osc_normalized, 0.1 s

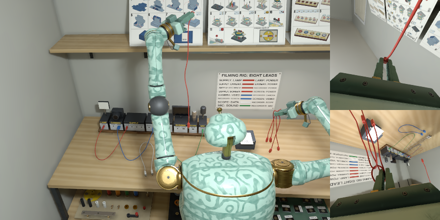R 479 -346 370, 55 59 -58, -73 69 0, 5. L 516 119 899, 57 -77 29, 82 56 -11, 11. Base. Camera -747 218 1262, 82 2 -57, 0 -100 -4

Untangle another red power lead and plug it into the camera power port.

[0.006, -0.028, -0.006, -0.004, 0.003, -0.004, 0.89, 0.000, 0.000, 0.000, 0.000, 0.000, 0.000, 1.00, 0.000, 0.000, 0.000]
